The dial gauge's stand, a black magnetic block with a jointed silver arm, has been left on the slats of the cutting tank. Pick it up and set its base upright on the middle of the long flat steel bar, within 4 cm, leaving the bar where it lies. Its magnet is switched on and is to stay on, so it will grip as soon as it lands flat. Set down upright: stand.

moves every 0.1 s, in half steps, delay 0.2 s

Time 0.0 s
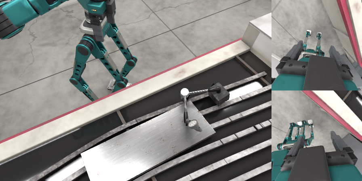C555 R466626404500600500470500405094e402590373 L514614467500600500469500405094e533575537

hold
Re506512496
Re513528491
Re516532490
Re511524492
Re510518494
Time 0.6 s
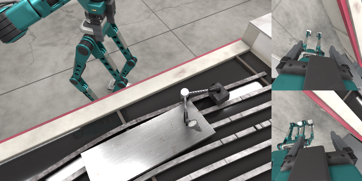C555 R466626404500600500470500405094e404594372 L514614467500600500469500405094e533575537

hold
Re507510495
hold
Re506506496
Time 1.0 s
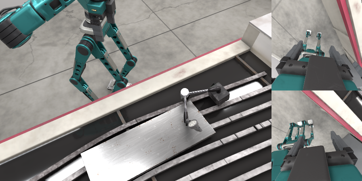C555 R466626404500600500470500405094e406597371 L514614467500600500470500405094e533576537

hold
Re504504497
hold
hold
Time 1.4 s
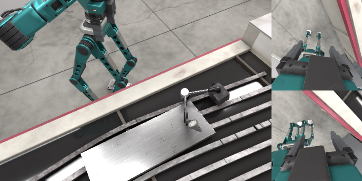C555 R466626404500600500470500405094e407598370 L514614467500600500470500405094e533576537

Re498500499
Re498500499
R500500500500500500474e499500497
R506504501499502497500e504502497
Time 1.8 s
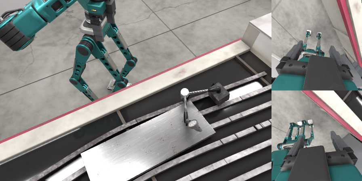C555 R466626404500600500470500405094e407598370 L514614467500600500470500405094e533576537

R515508501498504495500e508506497
R530516501494508488500e513504495
R546524502491512482500e518504495
R559532502489516477500e527508495
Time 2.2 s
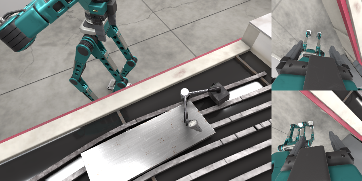C555 R471629404506600497465499406071e408599370 L514614467500600500469500405094e533576537

R568536502488518474500e537512491
R573534500488520474500e537498493 Le500498500
R574534498488520474500e540496495
R585536494484522468500e551502496
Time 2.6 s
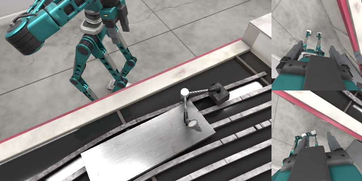C555 R483635404519597488455498411068e415601368 L514614467500600500470500405094e533575537

R582534495485520471500e559510493
R579532493487520472500e561512498
R581530488487520472500
R583528484487520472500
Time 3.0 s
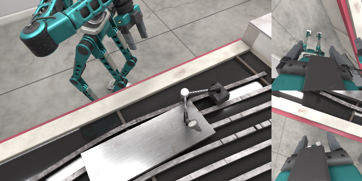C555 R501643403537589473441500419068e428603367 L514614467500600500470500405094e533576537

R585528481486520473500
R589524476486520473500e567520512
R592522471486520473500e561518512
R595518464486520473500e559520515
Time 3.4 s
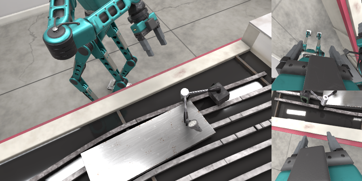C555 R523649398549575456429506430068e442607369 L514614467500600500469500405094e533575537

R597514455488518474500
R593512454488518474500
R587514453488518474500
R577516455486520473500
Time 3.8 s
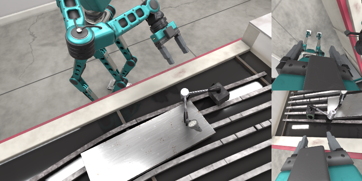C555 R541652390555562444422513439068e455612373 L514614467500600500470500405094e533575537

R566520460486520473500e550510526
R550522469488520474500e560470529
R538520472488518474500e566446534
R526518475488518474500e559452535
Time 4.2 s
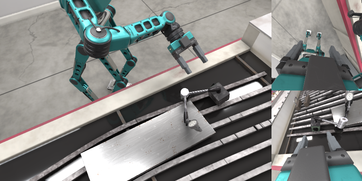C555 R556657381556545430417523449068e467612379 L514614467500600500470500405094e533575537

R514518480490516480500e548478534
R506512487494512486500e529490523
R503506495495506491500e519492516
R499504497
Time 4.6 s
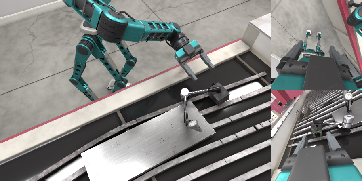C555 R560660377553530421416533456068e478605385 L514614467500600500470500405094e533575537

R501500498501502498500
hold
R500502500500500500500
hold
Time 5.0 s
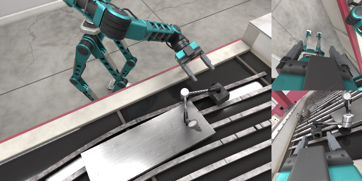C555 R560661377553529420416534457068e479605386 L514614467500600500470500405094e533575537

hold
R504502495
R510504489499502502500
R518508476
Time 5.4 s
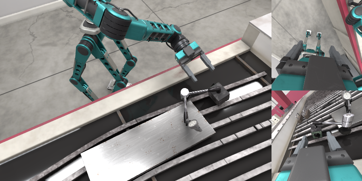C555 R560661376553529420416534457068e479605386 L514614467500600500470500405094e533575537

R527510462501502503500
R530514457
R530516457500500500489
R524514463
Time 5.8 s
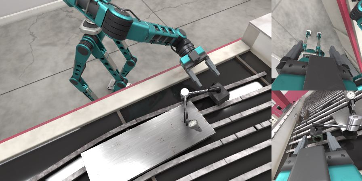C555 R565663369551529419415532458068e481607388 L514614467500600500470500405094e533575537

R517508473
R509500482
R503492490500500500500
R498488495
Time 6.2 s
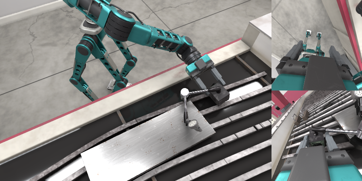C555 R569665362551529419415532458057e482609389 L514614467500600500470500405094e533575537

R499492497
R499494497
hold
R499494497498500499460
R499494497497500501460
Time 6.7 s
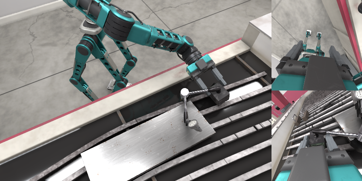C555 R569664362551530419415533458057e481609389 L514614467500600500470500405094e533575537

R499494497497500501460
R501494498500500500460
R498496499499502502490
R498496499497502501490
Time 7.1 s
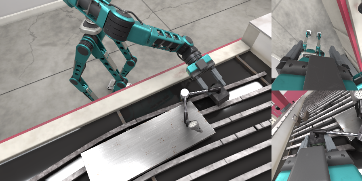C555 R569664361551530419415533458050e481608388 L514614467500600500470500405094e533575537

R498496499497500501490
hold
hold
hold
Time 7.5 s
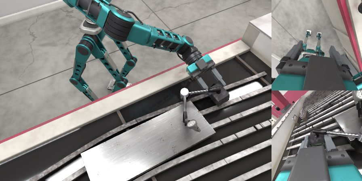C555 R569664361551529419415533458050e481608388 L514614467500600500470500405094e533575537

hold
R498488499
R498480499
R496462498496502505500
R494444499490502506500
R487444494485504513500
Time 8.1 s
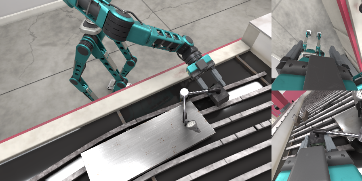C555 R569662361550532419414531459050e480606388 L514614467500600500470500405094e533575537

R478454490482506520500
R469462481480508524500
R460466476479510525500
R442472463481514522500
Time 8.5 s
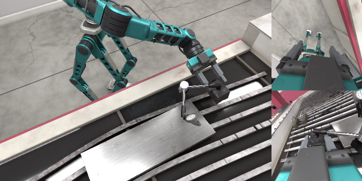C555 R565654359543530415410518460050e479601386 L514614467500600500470500405094e533575537

R429476453485518517500
R418482445490520511500
R413488445494518504500
R411490444495520502500
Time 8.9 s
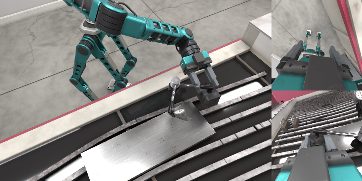C555 R552650350529528408405500470050e473598382 L514614467500600500470500405094e533575537

R414490443495520502500
R416490444496518500500
R413492445496518500500
R412492447495520502500
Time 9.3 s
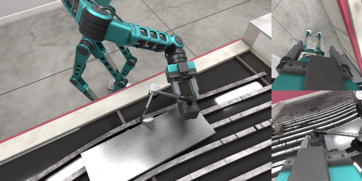C555 R533649337515527405401499484050e461597374 L514614467500600500470500405094e533575537

R414492448496520503500
R420492450496518503500
R427498454496516503500
R445512467495512502500
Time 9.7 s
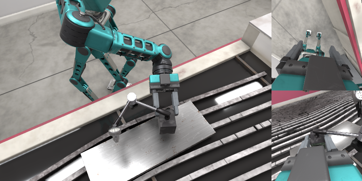C555 R514649325501528404400500499050e448597370 L514614467500600500470500405094e533575537

R467524482495508502500
R487522494496504505500
R497512501
R500502504
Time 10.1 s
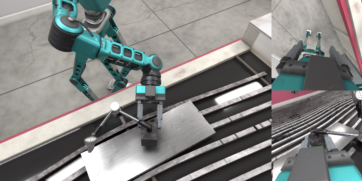C555 R503655318493527404400500507050e445600369 L514614467500600500470500405094e533575537

hold
hold
R498490504496500505500
hold
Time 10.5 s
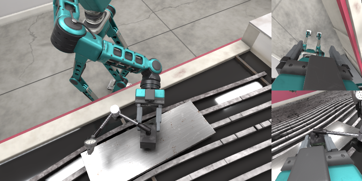C555 R503656318493527404400500507050e446600369 L514614467500600500470500405094e533575537

R499494502
R501500503
R501504503498500504500
R499504502
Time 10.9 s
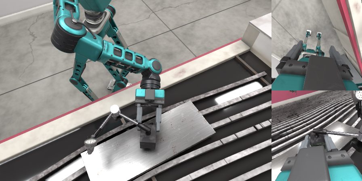C555 R503657318493527404400499507050e446600369 L514614467500600500470500405094e533575537

R499502502
R499502502
R501500503
R498500504
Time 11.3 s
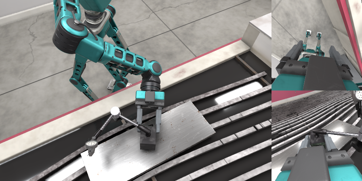C555 R503659318493527404400499507050e447601370 L514614467500600500470500405094e533575537

R498498504
R498500504
R498502504
R499494502
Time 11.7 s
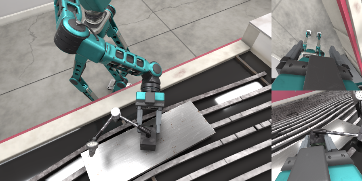C555 R504660318493526404400499507050e448602370 L514614467500600500470500405094e533575537

hold
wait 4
R499494502496500503500
hold
hold
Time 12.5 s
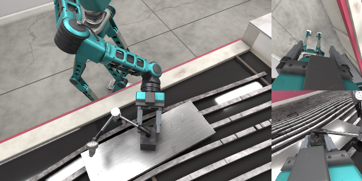C555 R504660318493526404400499507050e448602370 L514614467500600500470500405094e533575537

hold
R499498502500500500518
hold
hold
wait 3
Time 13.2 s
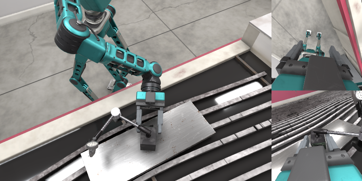C555 R504660318494526404400499506066e448602370 L514614467500600500470500405094e533575537

hold
R498504508502500501500
R500508518504500500500
R502500537
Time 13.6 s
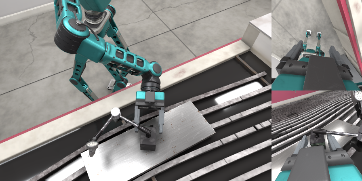C555 R503660318493526404400499507068e448602370 L514614467500600500470500405094e533575537

R503488555
R505476564
R506468567
R505462564
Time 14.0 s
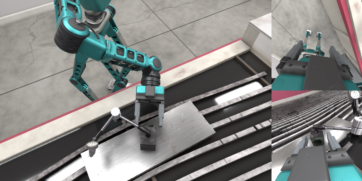C555 R504659328493528404400499507068e448601370 L514614467500600500470500405094e533575537

R503458559
R502466543
R502478528
R503490512
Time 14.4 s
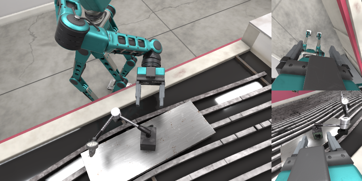C555 R505650341494528404400499506068e449598370 L514614468500600500470500405094e533575537

R501496503
hold
hold
hold
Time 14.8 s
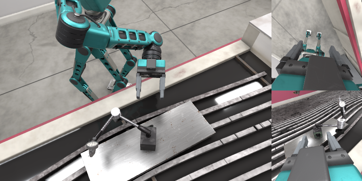C555 R505648343493528404400499507068e450597370 L514614467500600500470500405094e533575537

hold
hold
hold
hold
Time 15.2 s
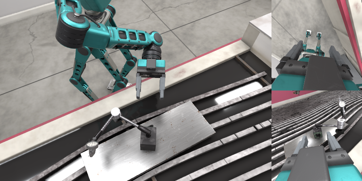C555 R505648343493528404400499507068e450597370 L514614467500600500470500405094e533575537

hold
hold
hold
hold
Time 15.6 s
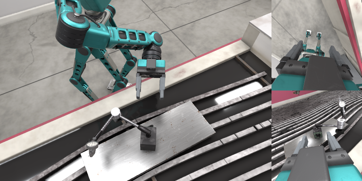C555 R505648343493528404400499507068e450597370 L514614467500600500470500405094e533575537

done
